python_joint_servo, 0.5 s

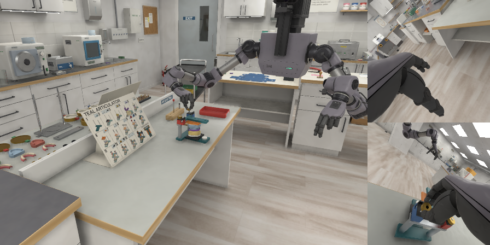R joints 29 41 81 96 -103 -73, 497 -378 173, 3 31 -95, 9 95 31, 19, tips 14 29 124, 22 62 124, 5 63 125, -12 43 56, -28 40 51. L joints 7 40 129 40 -89 16, 470 360 214, 0 0 -100, -98 17 0, 96, tips 15 10 124, 26 -103 125, 5 -104 125, -11 -40 66, -27 -37 59. Torso joints 733. Base. Camera 1635 516 650, -72 -59 -37, -64 77 0
right.servo_j([0.499, 0.723, 1.415, 1.675, -1.802, -1.266])
right.gripper.move(0.019)
right.move_thumb(0.014, 0.029, 0.124)
right.move_index(0.022, 0.062, 0.124)
right.move_middle(0.005, 0.063, 0.125)
right.move_ring(-0.012, 0.043, 0.056)
right.move_little(-0.028, 0.040, 0.051)
left.servo_j([0.122, 0.707, 2.244, 0.696, -1.551, 0.277])
left.gripper.move(0.096)
left.move_thumb(0.015, 0.010, 0.124)
left.move_index(0.026, -0.103, 0.125)
left.move_middle(0.005, -0.104, 0.125)
left.move_ring(-0.011, -0.040, 0.066)
left.move_little(-0.027, -0.037, 0.059)
torso.move(0.733)
base.move(0.000, 0.000, 0.000)

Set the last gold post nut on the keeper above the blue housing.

right.servo_j([0.501, 0.622, 1.601, 1.343, -1.913, -1.154])
right.gripper.move(0.004)
right.move_thumb(0.015, 0.043, 0.120)
right.move_index(0.022, 0.056, 0.122)
right.move_middle(0.005, 0.056, 0.122)
right.move_little(-0.028, 0.041, 0.051)
left.servo_j([0.123, 0.705, 2.244, 0.695, -1.551, 0.277])
left.move_middle(0.005, -0.105, 0.125)
left.move_little(-0.027, -0.038, 0.059)
